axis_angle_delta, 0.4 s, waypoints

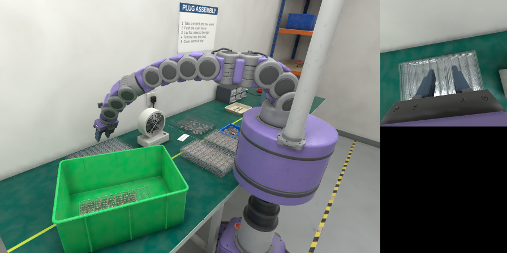R 785 237 870, 48 -8 -87, -15 -99 0, 42. Base. Camera -40 865 1434, 42 -79 -45, -86 -50 7

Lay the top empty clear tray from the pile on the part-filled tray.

position: 0.7 -0.4 -2.7; rotation: 0.13 -0.65 0.75 1.2
base: 0.0 0.0 0.0
